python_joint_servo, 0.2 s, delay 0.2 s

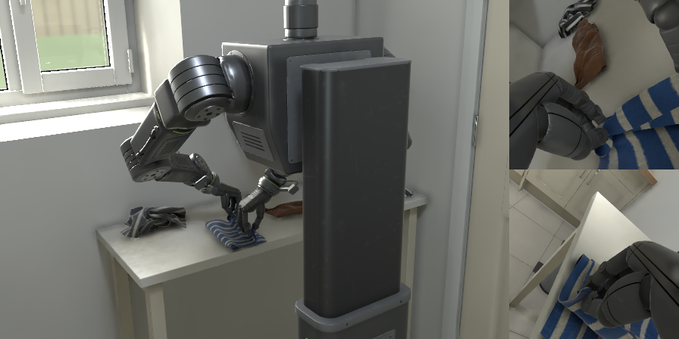R joints 31 44 -70 106 65 -42 -32, 373 -68 835, 1 6 -100, 18 98 6, 0, tips 13 38 103, 20 49 106, 3 48 106, -10 42 103, -24 43 92. L joints 54 9 -85 58 99 -39 -58, 507 -88 835, 1 -13 -99, -7 99 -13, 0, tips 14 -37 102, 19 -50 106, 4 -48 105, -11 -43 102, -23 -45 92. Torso joints 823. Base. Camera -807 645 1420, 82 -50 -29, -53 -85 -3
right.servo_j([0.544, 0.775, -1.221, 1.852, 1.141, -0.729, -0.556])
right.gripper.move(0.000)
right.move_thumb(0.013, 0.038, 0.103)
right.move_index(0.020, 0.049, 0.106)
right.move_middle(0.003, 0.048, 0.106)
right.move_ring(-0.010, 0.042, 0.103)
right.move_little(-0.024, 0.043, 0.092)
left.servo_j([0.950, 0.160, -1.480, 1.007, 1.720, -0.674, -1.005])
left.gripper.move(0.000)
left.move_thumb(0.014, -0.037, 0.102)
left.move_index(0.019, -0.050, 0.106)
left.move_middle(0.004, -0.048, 0.105)
left.move_ring(-0.011, -0.043, 0.102)
left.move_little(-0.023, -0.045, 0.092)
torso.move(0.823)
base.move(0.000, 0.000, 0.000)

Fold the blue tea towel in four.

right.servo_j([0.532, 0.791, -1.221, 1.835, 1.176, -0.697, -0.605])
right.move_thumb(0.015, 0.053, 0.096)
right.move_index(0.017, 0.036, 0.101)
right.move_middle(0.004, 0.042, 0.102)
right.move_ring(-0.010, 0.041, 0.102)
right.move_little(-0.023, 0.043, 0.092)
left.servo_j([0.957, 0.123, -1.503, 0.968, 1.701, -0.671, -0.983])
left.move_thumb(0.015, -0.051, 0.096)
left.move_index(0.017, -0.037, 0.101)
left.move_middle(0.004, -0.043, 0.103)
left.move_ring(-0.010, -0.043, 0.102)
